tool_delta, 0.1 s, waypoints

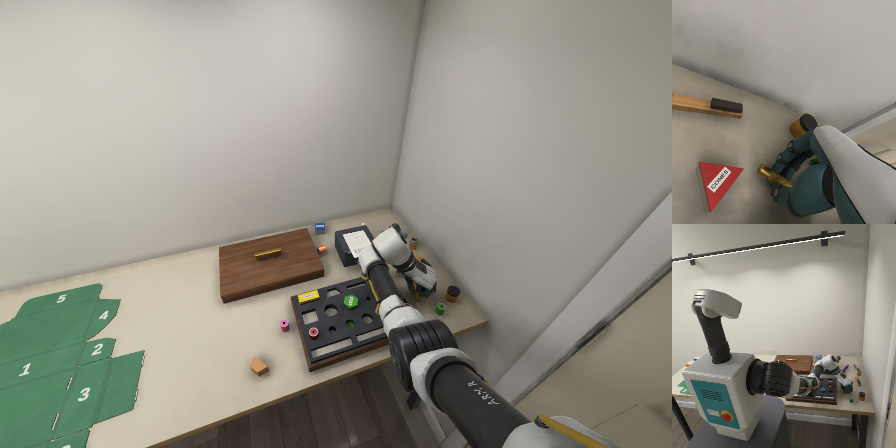R 247 691 522, -1 100 0, 99 1 -12, 9, tips 15 35 124, 24 59 126, 6 59 125, -10 40 62, -21 39 56. Base. Camera 706, 0 63 77, 100 0 0

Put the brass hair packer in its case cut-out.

R500500500500500501491t501513496i499494498m499493497r500501496l500501497 B500500500
